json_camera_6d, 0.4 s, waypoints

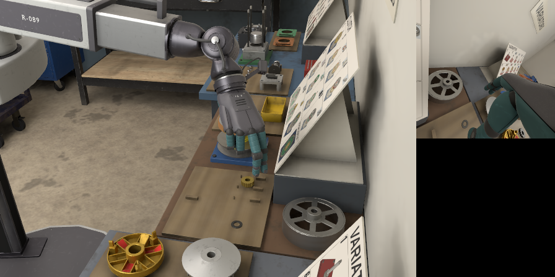R 85 37 901, 5 88 48, 31 44 -84, 84, tips 15 -2 122, 24 97 121, 6 97 123, -9 31 78, -18 32 70. Base. Camera 660, -4 -87 -50
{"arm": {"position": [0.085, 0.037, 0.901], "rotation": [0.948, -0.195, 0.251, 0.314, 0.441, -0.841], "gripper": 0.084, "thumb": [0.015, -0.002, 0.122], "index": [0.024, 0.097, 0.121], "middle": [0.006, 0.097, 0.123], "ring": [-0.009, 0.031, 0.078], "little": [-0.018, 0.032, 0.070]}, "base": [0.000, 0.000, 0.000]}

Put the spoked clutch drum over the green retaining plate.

{"arm": {"position": [0.147, 0.062, 0.903], "rotation": [0.564, -0.435, 0.702, 0.823, 0.231, -0.519], "gripper": 0.054, "thumb": [0.015, 0.013, 0.122], "index": [0.024, 0.081, 0.124], "middle": [0.006, 0.079, 0.123], "ring": [-0.009, 0.031, 0.077], "little": [-0.017, 0.033, 0.070]}, "base": [0.000, 0.000, 0.000]}
